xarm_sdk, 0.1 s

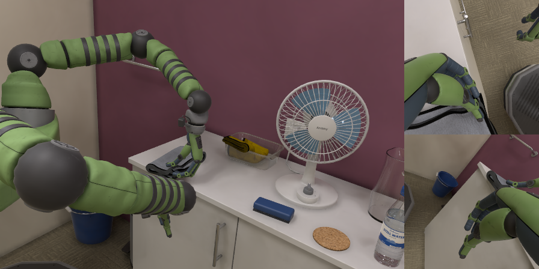R 530 -134 762, 9 24 -97, -25 95 21, 30, tips 15 18 147, 23 64 144, 6 63 143. L 553 84 843, -60 25 -76, -63 44 64, 23, tips 15 -22 147, 23 -60 144, 6 -60 144. Camera 490 -1028 1429, 13 92 -38, 99 -11 7
right.set_servo_cartesian([529.7, -134.2, 762.0, 167.8, 8.2, -166.9])
right.set_gripper_position(216)
right.move_thumb(14.9, 18.4, 146.6)
right.move_index(22.9, 63.6, 143.6)
right.move_middle(6.1, 63.0, 143.5)
left.set_servo_cartesian([553.0, 84.4, 842.9, 139.9, -6.1, -120.0])
left.set_gripper_position(167)
left.move_thumb(15.0, -21.9, 146.6)
left.move_index(23.0, -60.3, 143.9)
left.move_middle(6.2, -60.1, 143.8)

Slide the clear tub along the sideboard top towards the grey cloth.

right.set_servo_cartesian([529.8, -134.3, 761.9, 167.8, 8.2, -166.9])
right.set_gripper_position(214)
right.move_thumb(15.0, 18.2, 146.6)
right.move_index(23.2, 63.3, 143.6)
right.move_middle(6.3, 62.3, 143.4)
left.set_servo_cartesian([566.3, 73.5, 850.1, 139.8, -6.0, -120.0])
left.set_gripper_position(207)
left.move_thumb(14.7, -18.5, 146.6)
left.move_index(23.3, -62.6, 144.1)
left.move_middle(6.2, -62.8, 143.8)
